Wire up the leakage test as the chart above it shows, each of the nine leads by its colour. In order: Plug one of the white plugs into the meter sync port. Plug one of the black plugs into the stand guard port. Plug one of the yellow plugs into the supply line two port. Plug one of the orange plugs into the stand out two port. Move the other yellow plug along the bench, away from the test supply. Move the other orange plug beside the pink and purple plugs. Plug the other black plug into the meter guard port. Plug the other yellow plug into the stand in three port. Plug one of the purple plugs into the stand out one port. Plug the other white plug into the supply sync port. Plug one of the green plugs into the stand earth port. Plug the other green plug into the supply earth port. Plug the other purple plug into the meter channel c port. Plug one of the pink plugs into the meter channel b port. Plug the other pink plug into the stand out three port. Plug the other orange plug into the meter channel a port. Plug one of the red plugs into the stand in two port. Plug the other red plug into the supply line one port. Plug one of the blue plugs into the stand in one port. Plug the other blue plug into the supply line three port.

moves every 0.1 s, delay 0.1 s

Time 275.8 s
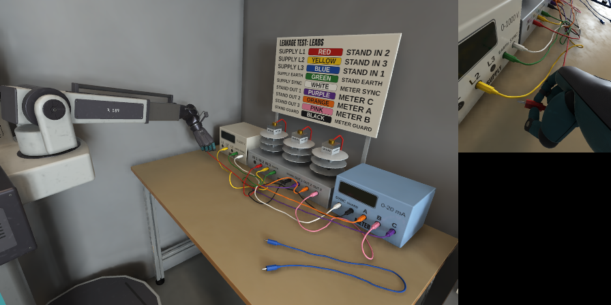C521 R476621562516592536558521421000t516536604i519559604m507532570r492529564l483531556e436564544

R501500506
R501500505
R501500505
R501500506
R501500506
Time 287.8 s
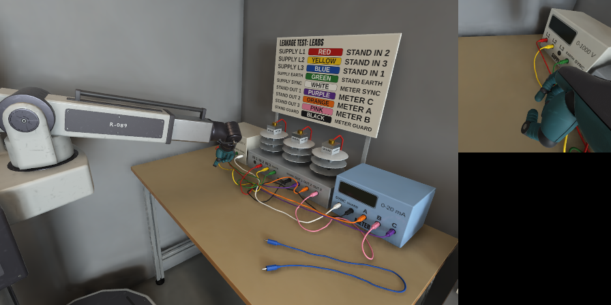C521 R488616503462592502521507597003t518532604i518564604m507536586r491531579l482532570e483563463

B479452500
B478449500
B476447500
B475445500
B475443500
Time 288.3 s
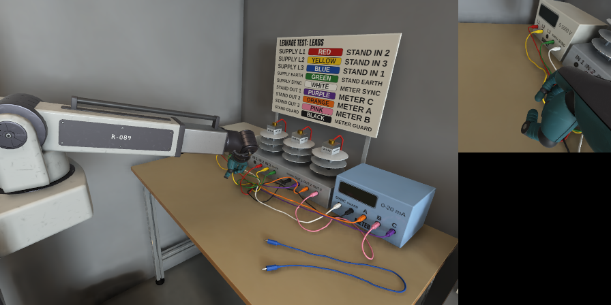C521 R500616476462592502522507597003t518532604i518564604m507536586r491531579l482532570e495563436

B474442499
B474442499
B474441500
B474441500
B474441500
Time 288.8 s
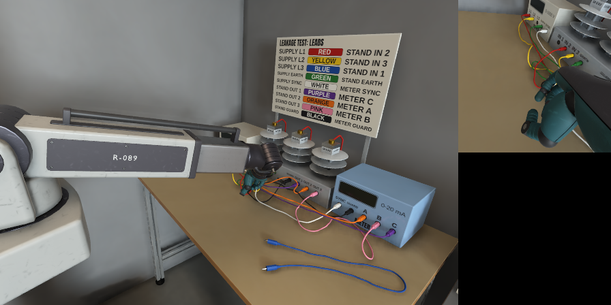C521 R514616444462592502522507597003t518532604i518564604m507536586r491531579l482532570e510563404

B474443500
B475444500
B476446499
B477448499
B478452500
